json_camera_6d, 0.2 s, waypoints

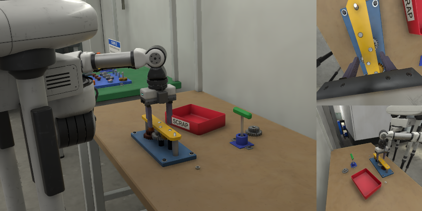R 5 55 1253, 5 95 30, 91 -17 37, 60. Base. Camera 1340, -5 -95 -30
{"arm": {"position": [0.005, 0.055, 1.253], "rotation": [-0.402, -0.256, 0.879, 0.914, -0.166, 0.370], "gripper": 0.060}, "base": [0.000, 0.000, 0.000]}

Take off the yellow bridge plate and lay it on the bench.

{"arm": {"position": [0.005, 0.062, 1.255], "rotation": [-0.402, -0.254, 0.880, 0.914, -0.166, 0.370], "gripper": 0.060}, "base": [0.000, 0.000, 0.000]}
